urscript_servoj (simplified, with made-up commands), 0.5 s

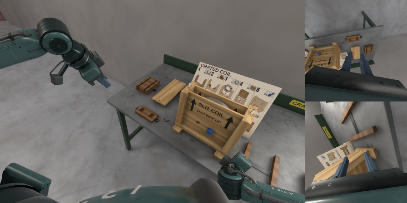R joints 50 38 -101 109 -5 -92 34, 453 -210 121, 74 -36 -57, -45 37 -81, 47. L joints 89 81 -80 123 79 -74 3, 448 328 385, 47 -8 -88, 59 77 25, 24. Torso joints 487. Base. Head 19 43. Camera 107 27 680, 69 24 -69, 33 -94 0
right: servoj([0.8790, 0.6716, -1.7605, 1.8973, -0.0887, -1.6037, 0.5968])
right: rq_move(145)
left: servoj([1.5569, 1.4126, -1.3941, 2.1549, 1.3837, -1.2894, 0.0539])
left: rq_move(200)
set_torso([0.487])
set_base([0.000, 0.000, 0.0000])
set_head([0.3349, 0.7569])

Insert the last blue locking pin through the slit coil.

right: servoj([1.0012, 1.0607, -1.6395, 1.9537, 0.3964, -1.2156, 0.3859])
right: rq_move(138)
left: servoj([1.5557, 1.4122, -1.3952, 2.1550, 1.3816, -1.2880, 0.0547])
set_torso([0.488])
